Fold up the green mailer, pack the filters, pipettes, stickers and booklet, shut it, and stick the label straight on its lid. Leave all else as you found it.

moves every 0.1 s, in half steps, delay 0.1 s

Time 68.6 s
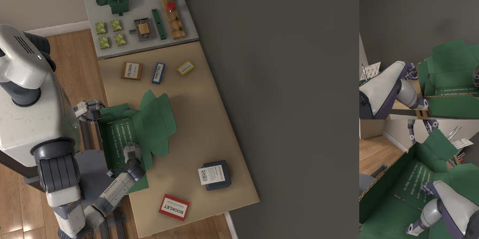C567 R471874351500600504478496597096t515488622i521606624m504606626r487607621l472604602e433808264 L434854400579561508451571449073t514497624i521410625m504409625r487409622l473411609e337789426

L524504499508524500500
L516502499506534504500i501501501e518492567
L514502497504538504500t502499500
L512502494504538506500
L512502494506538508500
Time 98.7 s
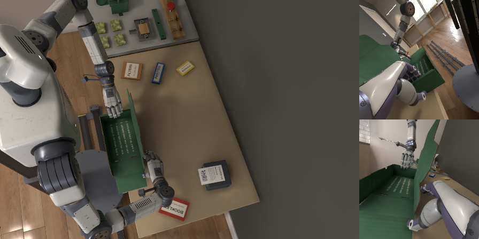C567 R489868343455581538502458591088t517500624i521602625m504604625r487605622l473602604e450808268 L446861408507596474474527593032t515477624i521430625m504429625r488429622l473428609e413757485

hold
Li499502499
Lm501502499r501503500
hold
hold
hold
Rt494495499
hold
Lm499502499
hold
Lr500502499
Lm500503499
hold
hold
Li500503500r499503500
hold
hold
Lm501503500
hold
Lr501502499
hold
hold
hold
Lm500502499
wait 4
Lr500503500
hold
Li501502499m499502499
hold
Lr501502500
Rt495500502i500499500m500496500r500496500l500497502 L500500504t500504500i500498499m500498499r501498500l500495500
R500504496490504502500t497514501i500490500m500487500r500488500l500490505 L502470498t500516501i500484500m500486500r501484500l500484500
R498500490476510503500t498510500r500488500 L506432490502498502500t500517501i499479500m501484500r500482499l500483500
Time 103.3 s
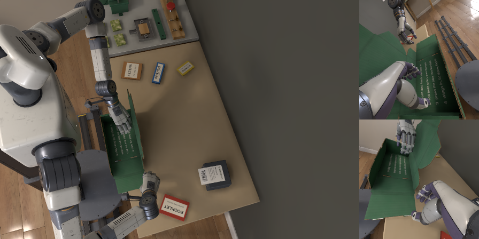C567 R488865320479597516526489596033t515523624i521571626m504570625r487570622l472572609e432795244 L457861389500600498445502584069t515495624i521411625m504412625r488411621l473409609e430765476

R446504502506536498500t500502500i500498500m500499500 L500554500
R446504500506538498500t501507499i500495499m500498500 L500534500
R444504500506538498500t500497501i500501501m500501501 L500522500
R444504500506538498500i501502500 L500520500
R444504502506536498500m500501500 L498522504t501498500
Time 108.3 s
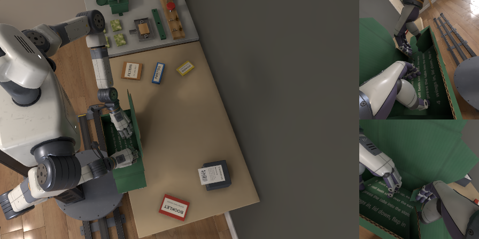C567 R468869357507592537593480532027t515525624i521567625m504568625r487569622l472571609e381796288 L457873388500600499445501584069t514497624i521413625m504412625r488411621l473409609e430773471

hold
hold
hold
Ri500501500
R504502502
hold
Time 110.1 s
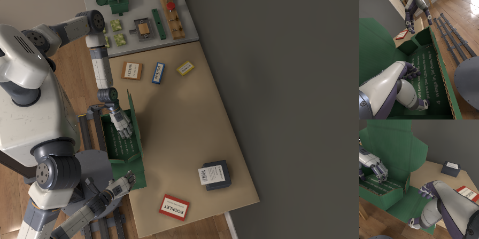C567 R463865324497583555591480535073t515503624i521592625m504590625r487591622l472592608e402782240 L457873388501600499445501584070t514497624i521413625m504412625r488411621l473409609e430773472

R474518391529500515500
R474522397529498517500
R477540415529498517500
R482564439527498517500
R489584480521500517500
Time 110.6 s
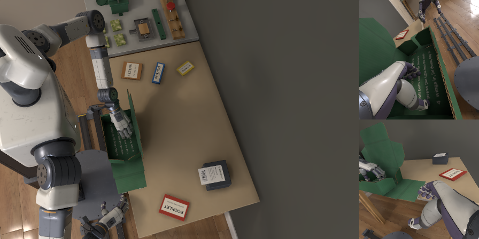C567 R455872299487564576594484531072t515503624i521590625m504590625r487591622l472592608e429771225 L457873388500600499445501584070t514497624i521413625m504412625r488411621l473409609e430773472

R493588520514500513500
R494556554
R491516570498500500500
R496472558490504490500
R503442536485504477500
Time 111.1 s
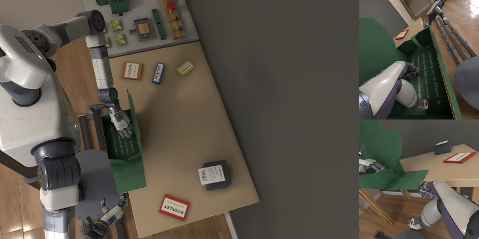C567 R453884308483557581595486529072t515503624i521590625m504590625r487591622l472592608e430787236 L457873388500600499445501584070t514497624i521413625m504412625r488411621l473409609e430773472

R511430522487494470500
R515434521493480468500
R521440521497470468500
R521444523501466468500
R519452527503464468500
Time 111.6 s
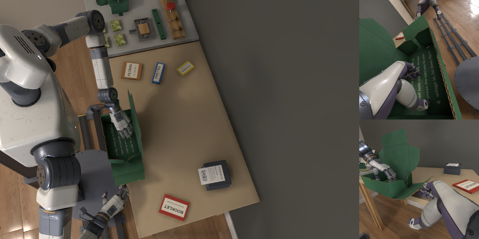C567 R456868314490566574583465543072t515503624i521590625m504590625r487591622l472592608e427778229 L457873388501600499445501584070t514497624i521413625m504412625r488411621l473409609e430773472

R517460531503464470500
R515468535501464470500
R515472537501464470500i501504500
R513474538501464470500
R513476540501464470500i502505500
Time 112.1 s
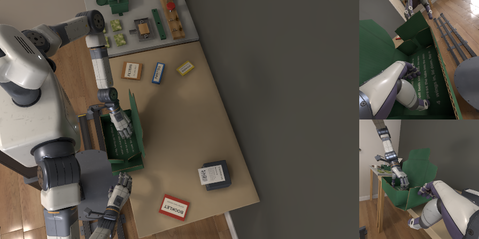C567 R460859322485569571552445565071t515503624i520588626m504590625r487591622l472592608e439775227 L457873388501600499445501584070t514497624i521413625m504412625r488411621l473409609e430773472

R512480544503464470500
R512484548503464470500i501504499
R510486550501466470500
R510488552499466470500i499499500
R508492556499468472500
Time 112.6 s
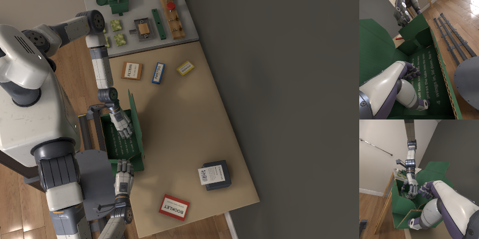C567 R462854333483573566512435575075t515502624i522593625m504590625r487591622l472592608e451777231 L457873388501600499445501584070t514497624i521413625m504412625r488411621l473409609e430773472

R506496560499470474500t500502500i499498500
R504502564497472478500t499504500
R504510564493476482500i500499500
R500522560490482488500t498506500
R494532550490486492500t498506500
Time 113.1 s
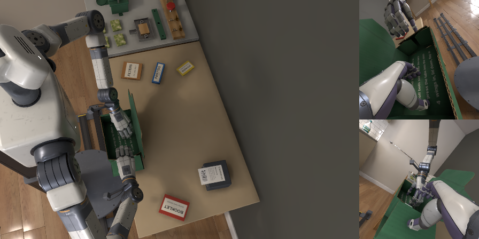C567 R463855348483579558479439577076t517500624i521590625m504590625r487591622l472592608e463782239 L457873388501600499445501584070t514497624i521413625m504412625r488411621l473409609e430773472

R491538540492492496500t498506501
R491536526t499505501
R494524512
hold
R500504500t500501500
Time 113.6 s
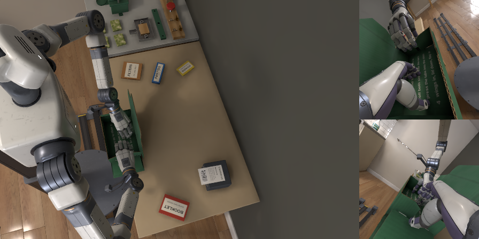C567 R461862355483583554474444578069t514506625i521590625m504590625r487591622l472592608e468788247 L457873388501600499445501584070t514497624i521413625m504412625r488411621l473409609e430773472

Rt501500500
Rt501499500
R502502502t502498500
R502504502498500500500t502503500i500494500m500495500r500496500l500495501
R502506502494500500500
R502508502492500498500i500495500m500495500r500495500l500494501
R502510502488500498500t501504500i500495500m500495500r500495500l500495500
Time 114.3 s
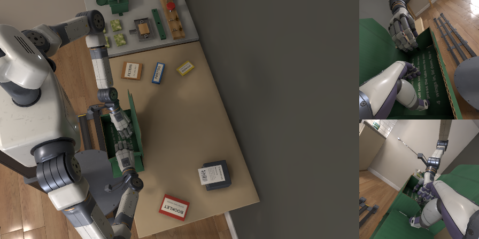C567 R461863355483584552473445579063t514508624i521585625m504586625r487588622l472588609e468788247 L457873388501600499445501584070t514497624i521413625m504412625r488411621l473409609e430773472

R500510502486500497500t501504500i500495500m500495500r500495500l500495500
R502510502488500496500t501504500i500495500m500495500r500495500l500496500
R500510502486500495500t501504500i500495500m500495500r500495500l500496500
R500510502484500495500t501504500i500495500m500495500r500495500l500496500
R500510504482500495500t501504500i500495500m500495500r500495500l500496500
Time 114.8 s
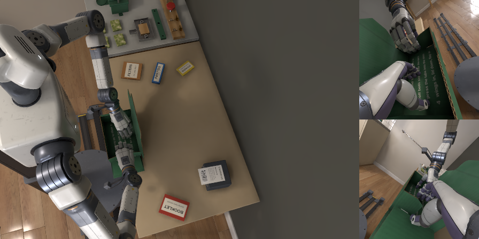C567 R461865354487590542472456585050t514514624i521578625m504579625r487581622l472580609e475785249 L457873388501600499445501584070t514497624i521413625m504412625r488411621l473409609e430773472

R500510504482500495500t501504500i500495500m500495500r500495500l500496500
R500508504484500495500t501504500i500495500m500495500r500495500l500496500
R502510502486500495500t501504500i500495500m500495500r500495500l500496500
R502510502488500496500t501504500i500495500m500495500r500494500l500496500
R502510500488500496500i500495500m500495500r500494500l500495500
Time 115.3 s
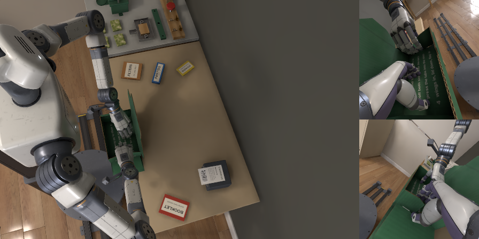C567 R461867354491596528470471591036t514520624i521570625m504571625r487573622l472574609e491777258 L457873388501600499445501584070t514497624i521413625m504412625r488411621l473409609e430773472

R502510500488500498500t501503501i500495500m500495500r500494500l500495500e550472554
R502510502488500498500t501503501i500495500m500495500r500494500l500495500
R502510500490500498500t501502501i500495500m500495500r500494500l500495500
R502510496490500498500t500504500i500495500m500495500r500494500l500494500
R502510494490500498500t500504500i500495500m500495500r500494500l500494500
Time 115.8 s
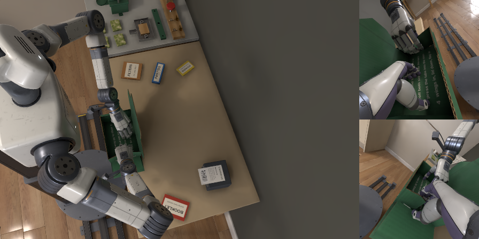C567 R462869353495598517469482593021t515527624i521562625m504563625r487563622l472566609e504770271 L457873388500600499445501584070t514497624i521413625m504412625r488411621l473409609e430773472

R502510494490500498500t500503501i500495500m500495500r500494500l500494500
R504510494492500498500t501502501i500495500m500499500r500499499l500494500
R504510492494500498500t500503501i500499500l501494500
R506510488494500498500t500504500i500500499l501494500
R504510488t500504500m500499499l501499500e498502496
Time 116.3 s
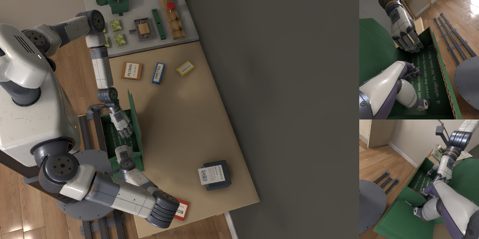C567 R462869351498599510469490594010t515535624i521559626m504561626r487560622l472557610e509765279 L457873388500600499446501584070t514497624i521413625m504412625r488411621l473409609e430773472

R504508488496500500500t500503500r500499500e495504486
R507508486t500503500
R507506486498502502500t500503500i500497499m500497499
R507506484t500503500i500497499m500497499l500497499
Rt500504498i500494498m500495498l500497499e491506476
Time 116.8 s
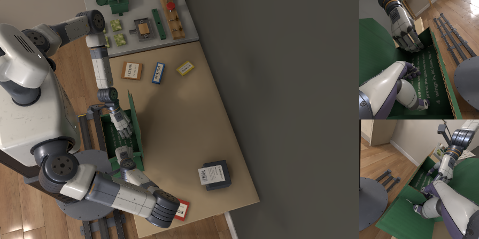C567 R463869350499600508468492594008t515541624i521563626m504564627r487562623l472559610e509765279 L457873388500600499446501584070t514496624i521412625m504411625r488411621l473409609e430773471

Rt502516493i499487496m500492497r501495498
Rt503526486i499480493m501488495r501493498
Rt503525486i499479492m501488495r501493498
Rt503521488r501494498l501496499
Rr501494498
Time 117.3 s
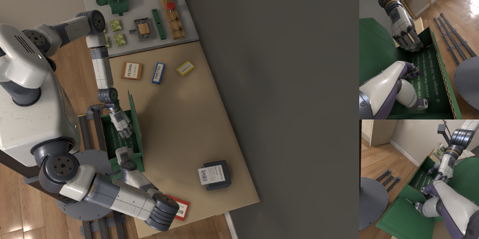C567 R463870349498600508468492594000t516550621i522561626m504562626r487561622l472559610e509765277 L457873388500600499446501584069t514495624i521411625m504411625r488411621l473409609e430773471

hold
Rl500497499
hold
hold
hold
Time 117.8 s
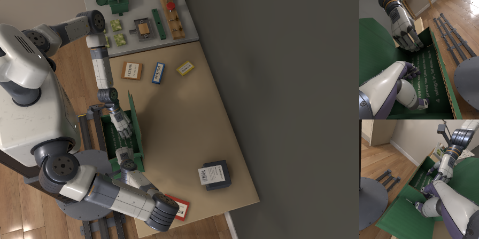C567 R463870349498600508468492594000t516550621i522561626m504562626r488561622l473559610e508765276 L457873388500600499446501584069t514495624i521411625m504411625r488411621l473409609e430773471

R500504496t502513493i498488495m500493497r500496499l500498499
R500504500t500502499i500498500m500499500r500499500l500499500
Rt500498500i500502500m500502500r500502500l500502500
Rt500497500i501504500m500504500r500504500l500503500
Rt500488501i500507499m500507499r500508500l500511500
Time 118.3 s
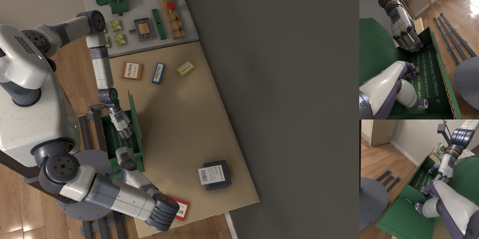C567 R463870349498600508468492595001t516548621i522563626m504564626r488563622l473560610e509765277 L457873388500600499446501584069t514495624i521412625m504411625r488411621l473409609e430773471

R500500500t499483502i499508499m500508499r500508499l500510499
R500484502t499484502i499505499m501507499r500505499l500508499
R500468504t499489502i499499500m500501500r500499499l500502500
R500458502t499492502m500496500
R500454500t500494501m500495500l500499500e508468488
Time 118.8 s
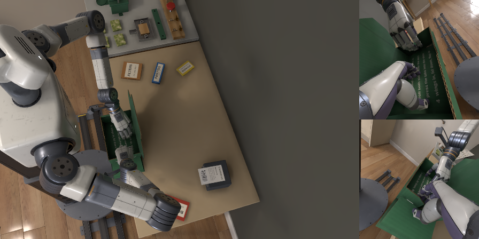C567 R463865349498600507469492595027t515529624i521569625m504572625r488570621l473571609e510763277 L457873388500600499446501584069t514495624i521412625m504412625r488411621l473409609e430773471

R500446498t500495501e507464480
R500440496e505462478
R500438494t500501500e503460474
R500442494t500503500e501462474
R500462496
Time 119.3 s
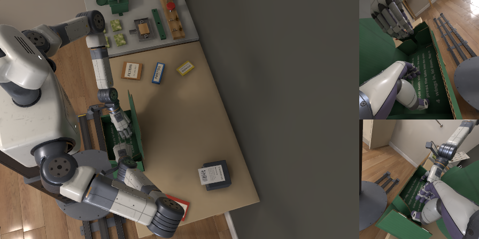C567 R462850347498600507469492595029t515524625i521568625m504568625r488568621l473570609e511753272 L457873388500600499446501584069t514495624i521412625m504412625r488411621l473409609e430773471

R500486500
hold
hold
hold
hold
Re491510484
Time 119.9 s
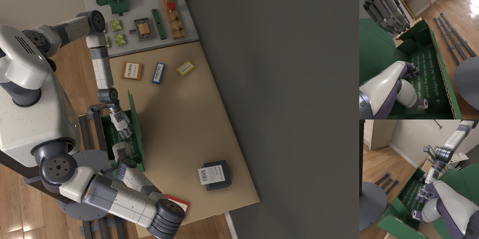C567 R462847347498600507469492595027t515526625i521568625m504568625r488568621l473570609e512750270 L457873388500600499446501584069t514495624i521412625m504412625r488411621l473409609e430773471

Re481520467
Re477524461
Re477524463
Re475524465
Re473526465
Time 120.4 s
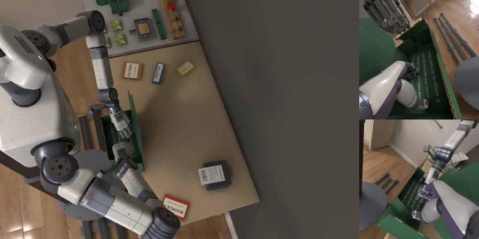C567 R462847347498600507469492595027t515526625i521568625m504568625r488568621l473570609e507754263 L457873388500600499446501584069t514495624i521412625m504412625r488411621l473409609e430773471

Re471526465
Re469528467
Re465530467
Re463530467
Re461532469
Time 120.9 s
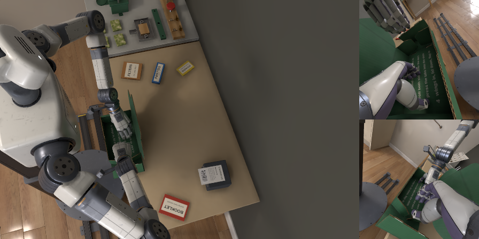C567 R462847347498600507469492595027t515526625i521568625m504568625r488568621l473570609e500761255 L457873388500600499446501584069t514495624i521412625m504412625r488411621l473409609e430773471

Re459532468
Re455534470
Re453534472
Re451536476
Re449536478
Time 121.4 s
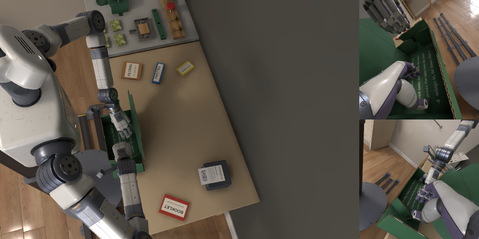C567 R462847347498600507469492595027t515526625i521568625m504568625r488568621l473570609e489770247 L457873388500600499446501584069t514495624i521412625m504412625r488411621l473409609e430773471

Re447536480
Re445536482
Re442538486
Re442536490
Re460524495
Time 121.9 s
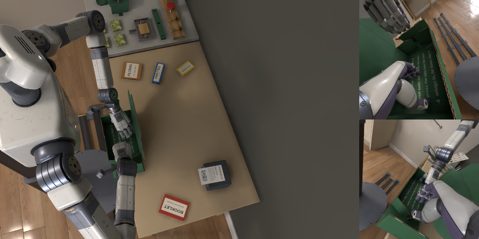C567 R462847347498600507469492595027t515526625i521568625m504568625r488568621l473570609e474779243 L457873388500600499446501584069t514495624i521412625m504412625r488411621l473409609e430773471

hold
hold
hold
R506500494t500491499i500509500m500509500r500509500l500509500
R508500488t500479499i500521500m500520500r500521500l499521500
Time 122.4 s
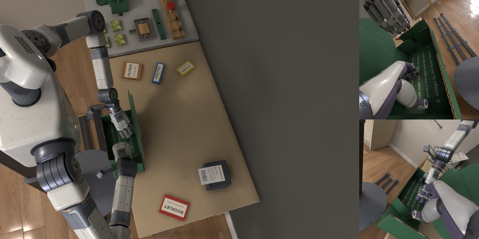C567 R462847347498600508469492595027t515526625i521568625m504568625r488569621l473570609e469782242 L457873388500600499446501584069t514495624i521412625m504412625r488411621l473409609e430773471

R509502484498502498500t500469500i500531500m500528501r500525502l499527496
R509502484t500471499i500526500m500523501r500527500l500520494
R509502484498502498500m500519499
R511502484i500507498r500511499l500507496
R511502484498502500500i500503499
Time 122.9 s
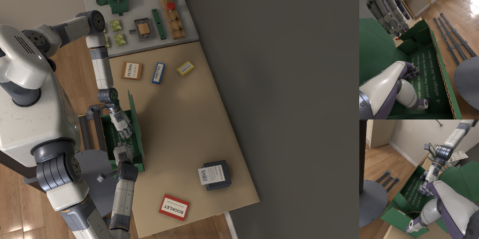C567 R464847342500600506470494595096t515489623i521603625m504603626r487604622l473600605e469779239 L457873388500600499446501584069t514495624i521412625m504412625r488411621l473409609e430773471

R511502484m500502500
R509502484498502498500
R509502484
R509502484498502498500
R511502486
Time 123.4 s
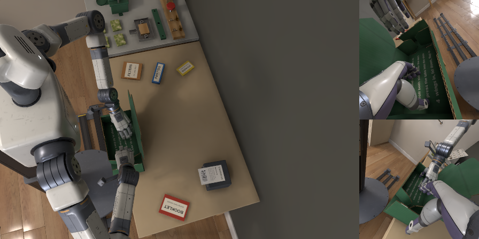C567 R466848338501600505471495596096t515488623i521605624m504606625r487607622l473601604e469775236 L457873388500600499446501584069t514495624i521412625m504412625r488411621l473409609e430773471

R509500486498502500500
R509502484496502500500
R509502484
R509502484498500498500
R511502484
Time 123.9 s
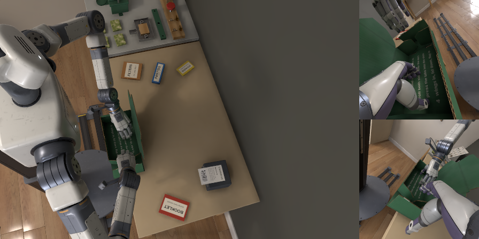C567 R468848333502600503473497596096t515488623i521605624m504606625r487607622l473601604e469771234 L457873388500600499446501584069t514495624i521412625m504412625r488411621l473409609e430773471

R509502486498502498500
R509504486496502498500
R509504486496502498500
R511508486496502496500
R510510488494502494500
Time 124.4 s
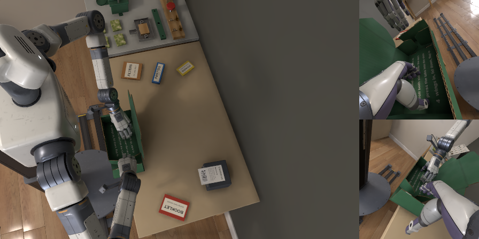C567 R470849329504600501474500597096t515488623i521605624m504606625r487607622l473601604e469768232 L457873388500600499446501584069t514495624i521412625m504412625r488411621l473409609e430773471

R508512492492500494500
R508516494492500494500
R506530498496500494500
R504544500
R502552502500500496500
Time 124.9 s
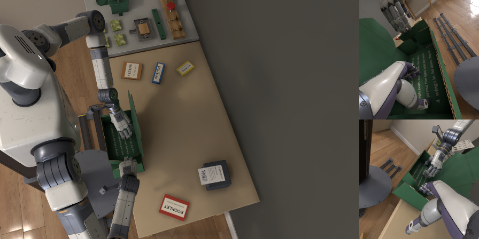C567 R472854327510599496475506597096t515488623i521605624m504606625r487607622l473601604e468769232 L457873388500600499446501584069t514495624i521412625m504412625r488411621l473409609e430773471

R500550508502500494500
R495538524
R491524540500500496500
R488516550500500494500
R486514552502500494500
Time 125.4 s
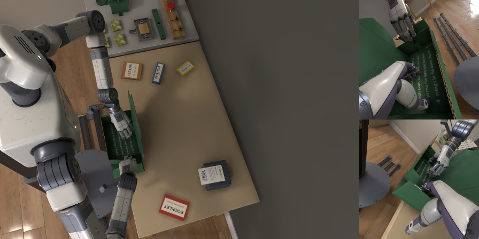C567 R471864332514599497475506597096t515488623i521605624m504606625r487607622l473601604e465778237 L457873388500600499446501584069t514495624i521412625m504412625r488411621l473409609e430773471

R488514552502500496500
R492512552502500494500
R500510546l499502499
R511506536500500496500
R521504527l499503498
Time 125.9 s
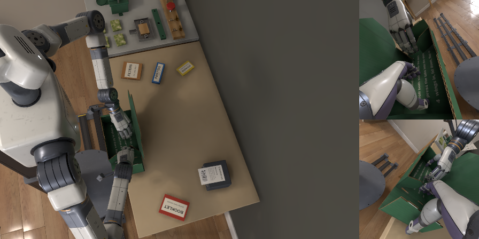C567 R469867344518598499475506597096t515488623i521605624m504606625r487607622l473601604e461790245 L457873388500600499446501584069t514495624i521412625m504412625r488411621l473409609e430773471

R523504519l499504498
R518502511
Rl498504497
hold
R500500498
